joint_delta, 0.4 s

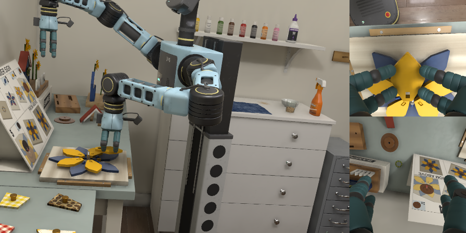R joints 127 23 -115 63 -56 98 126, 545 -162 1152, 0 0 -100, 0 100 0, 112, tips 19 -66 131, 19 66 131, -19 66 131, -19 -66 131. L joints 64 72 -70 130 -99 90 131, 369 253 904, 0 -1 -100, 26 97 -1, 29, tips 18 23 109, 19 -23 110, -19 -23 110, -19 23 109. Torso joints 676. Base. Camera 632 1396 1355, -37 -89 -26, -93 35 12

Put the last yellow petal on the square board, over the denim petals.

L476504485491467476518485t500494497i500508496m500508495r500493497
